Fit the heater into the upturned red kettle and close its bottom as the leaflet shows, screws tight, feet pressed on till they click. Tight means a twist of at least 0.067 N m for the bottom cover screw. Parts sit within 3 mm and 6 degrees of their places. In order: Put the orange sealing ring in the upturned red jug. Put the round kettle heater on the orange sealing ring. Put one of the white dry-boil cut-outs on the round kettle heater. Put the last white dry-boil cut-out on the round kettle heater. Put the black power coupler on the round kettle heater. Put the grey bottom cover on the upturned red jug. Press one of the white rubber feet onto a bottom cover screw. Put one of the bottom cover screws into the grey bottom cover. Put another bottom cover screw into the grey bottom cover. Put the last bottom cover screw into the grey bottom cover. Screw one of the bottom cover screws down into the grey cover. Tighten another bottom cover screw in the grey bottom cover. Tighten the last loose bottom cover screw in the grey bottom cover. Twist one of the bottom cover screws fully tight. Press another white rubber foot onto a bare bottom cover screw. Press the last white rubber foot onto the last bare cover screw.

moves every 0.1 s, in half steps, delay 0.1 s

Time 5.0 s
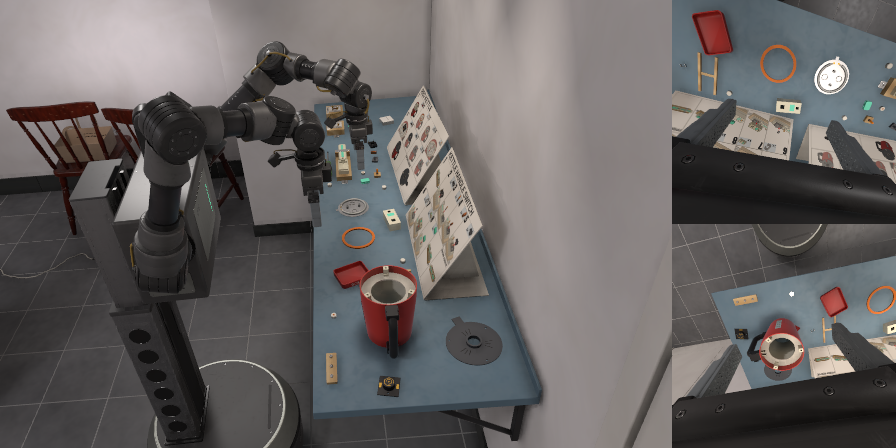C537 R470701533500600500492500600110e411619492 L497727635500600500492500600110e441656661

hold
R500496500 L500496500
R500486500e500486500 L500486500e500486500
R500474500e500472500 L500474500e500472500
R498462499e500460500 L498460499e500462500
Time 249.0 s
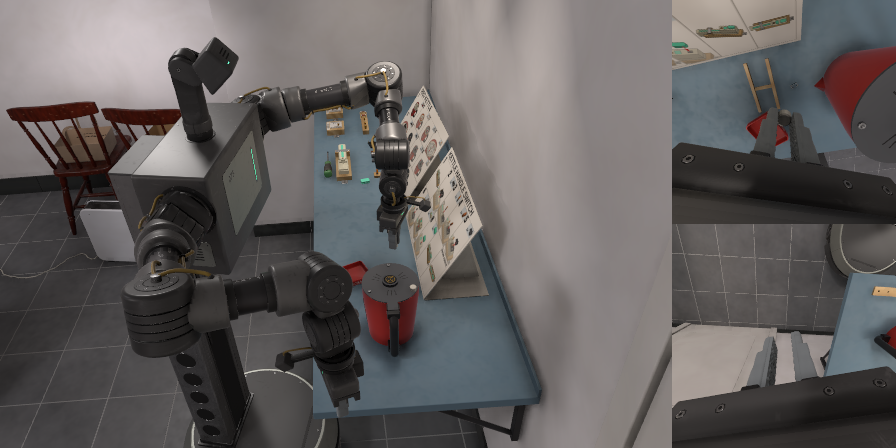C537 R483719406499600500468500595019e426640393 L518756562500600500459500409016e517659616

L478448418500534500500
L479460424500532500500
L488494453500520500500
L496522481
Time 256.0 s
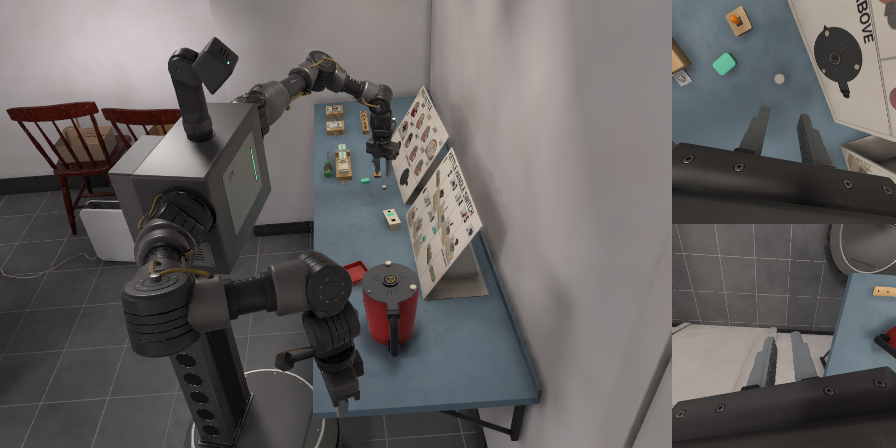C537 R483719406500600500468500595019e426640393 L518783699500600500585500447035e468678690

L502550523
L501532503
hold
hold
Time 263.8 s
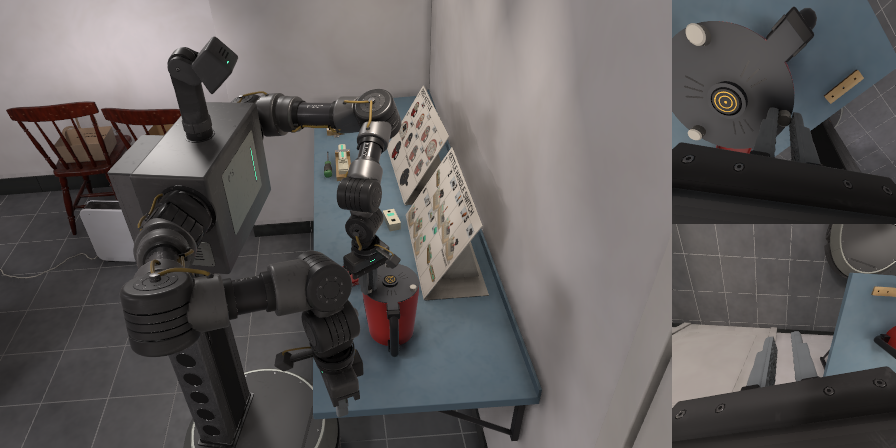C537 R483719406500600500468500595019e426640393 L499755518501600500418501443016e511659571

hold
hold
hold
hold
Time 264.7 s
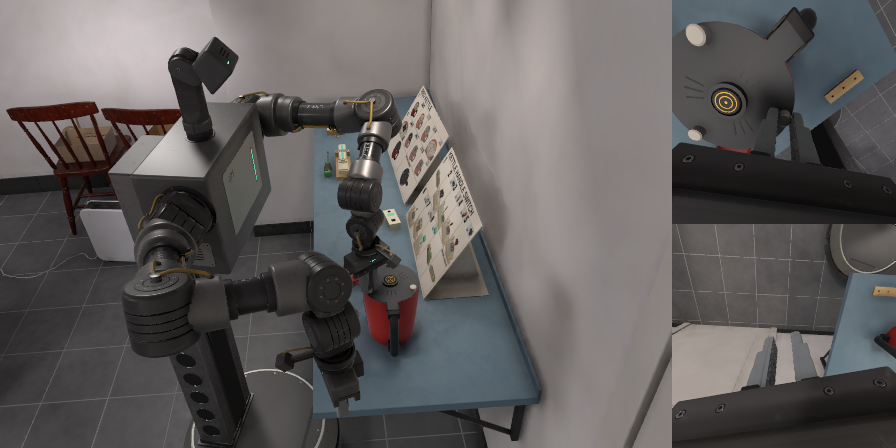C537 R484719406499600500468500595019e426640393 L499755518500600500418500443016e511659571

hold
L497502501
hold
L496500502
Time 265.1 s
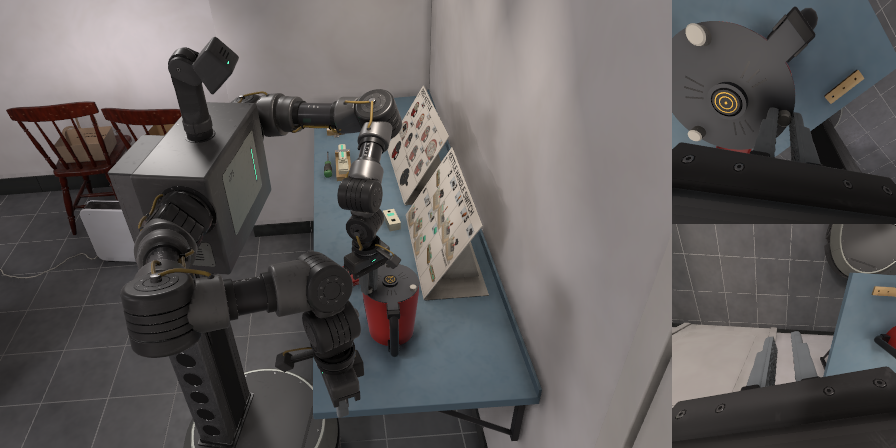C537 R484719406499600500468500595019e426640393 L499755518500600500418500443016e511659571

L497500501
L496500499
L497502498
hold
L499502497
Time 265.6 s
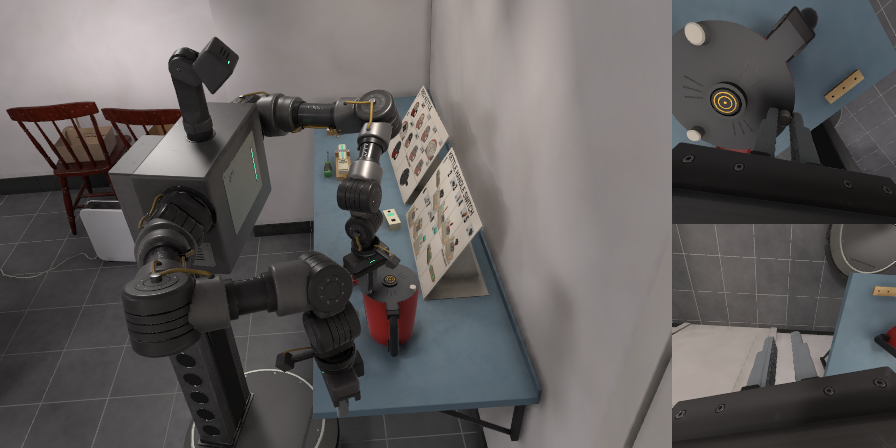C537 R484719406499600500468500595019e426640393 L499755518501600500418501443016e511659571

L501500498
L503500499
hold
L502502501
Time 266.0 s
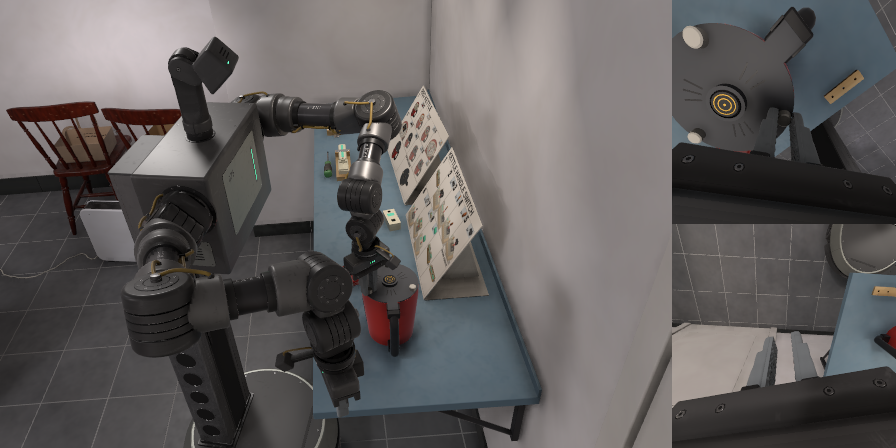C537 R484719406499600500468500595019e426640393 L499756517500600500418500443016e511659570

L501502503
hold
L499500502
L499500502
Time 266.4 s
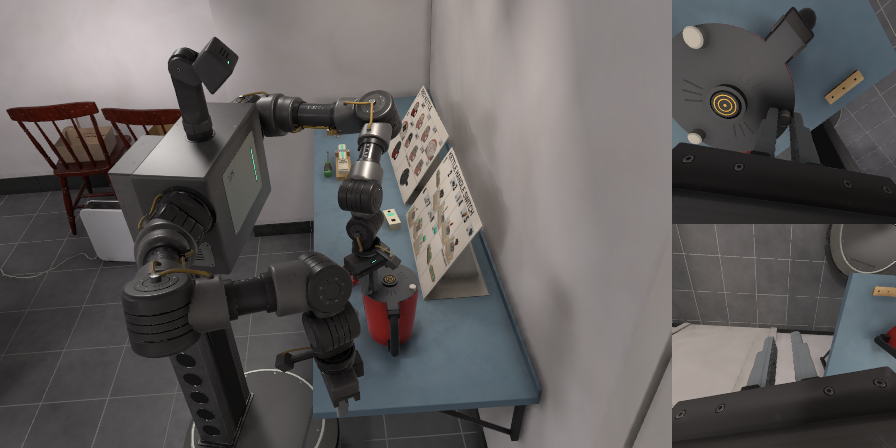C537 R484719406499600500468500595019e426640393 L499756518500600500418500443016e511659571

hold
hold
L500500500500500500515
L500500500500500500510
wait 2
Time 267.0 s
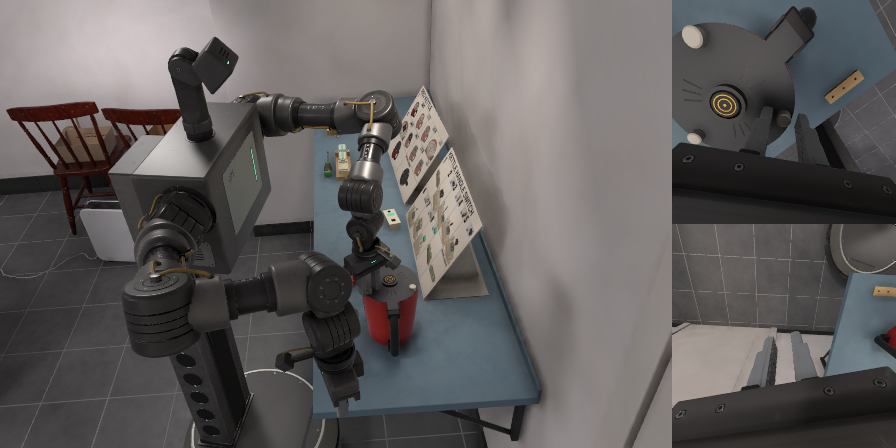C537 R484719406499600500468500595019e426640393 L499756518500600500418500443031e511660571

hold
hold
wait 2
L500468500500500500534
L499436502
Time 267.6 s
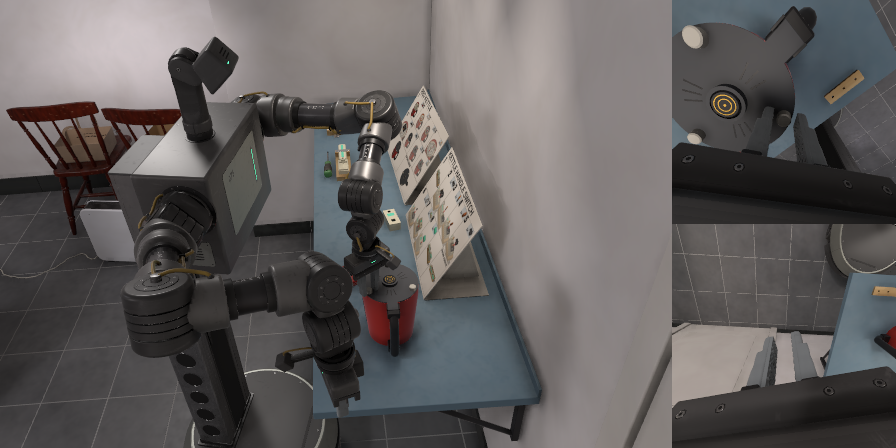C537 R484719406499600500468500595019e426640393 L499755518500600500418500443026e511658571

L499412502
L497402501
L500412500e479418510
L500434500e477426506
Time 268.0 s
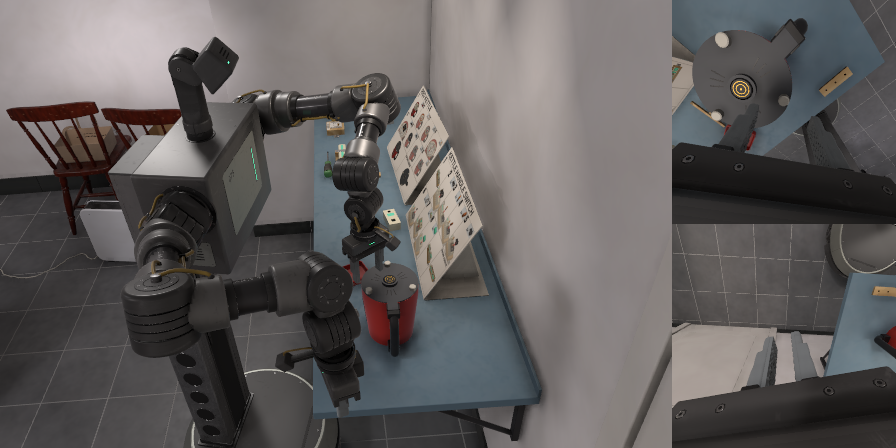C537 R483719406499600500468500595019e426640393 L499736518500600500418500443060e508643574

L500462500
L500486500
hold
hold
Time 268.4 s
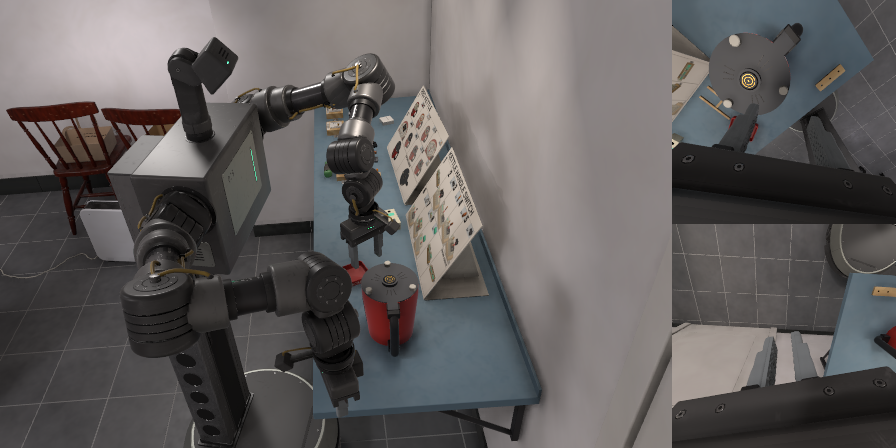C537 R483719406500600500468500595019e426640393 L499729518500600500418500443060e506638574

hold
hold
hold
hold
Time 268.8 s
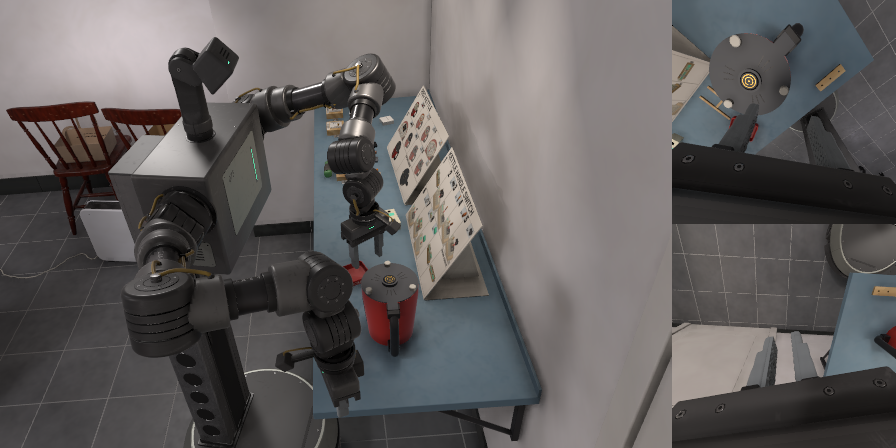C537 R484719406499600500468500595019e426640393 L499729518500600500418500443060e506638574

hold
hold
hold
hold
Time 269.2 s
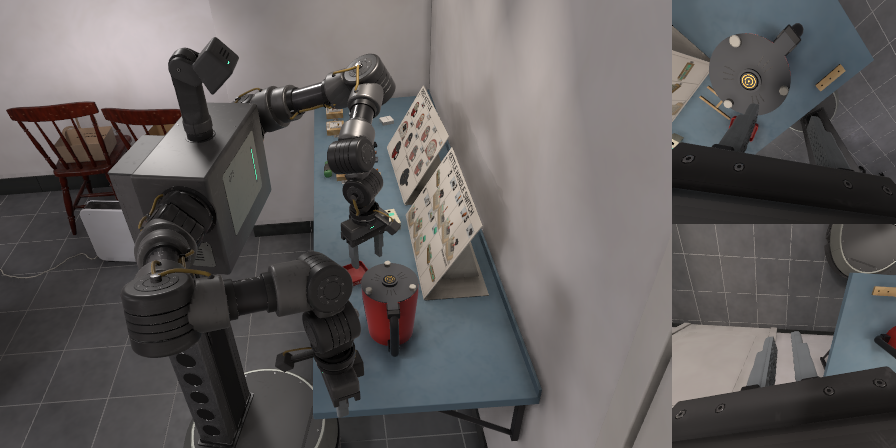C537 R484719406499600500468500595019e426640393 L499730518500600500418500443060e506638574

hold
hold
hold
hold
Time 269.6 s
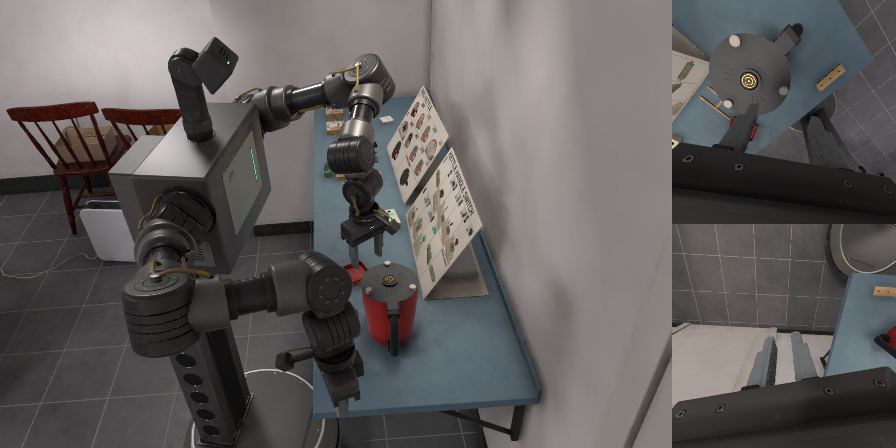C537 R483719406499600500468500595019e426640393 L499730518500600500418500443060e506638574

done
